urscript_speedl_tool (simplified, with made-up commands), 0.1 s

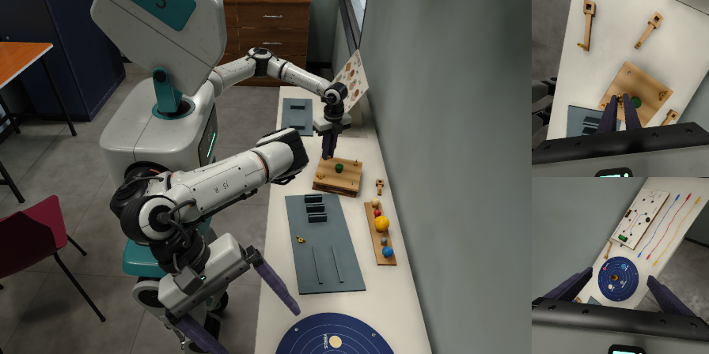R -17 583 283, 54 82 -19, -82 45 -36, 128. L 228 873 1101, -1 100 0, 91 1 41, 15. Base. Camera 986, 0 67 75, 100 1 0

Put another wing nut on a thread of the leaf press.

right: speedl(in_tool([0.000, 0.000, 0.000, 0.00, 0.00, 0.00]), a=5)
right: rq_move(0)
left: speedl(in_tool([0.094, 0.113, 0.045, 0.04, 0.00, -0.94]), a=5)
left: rq_move(255)
set_base([0.000, 0.000, 0.00])
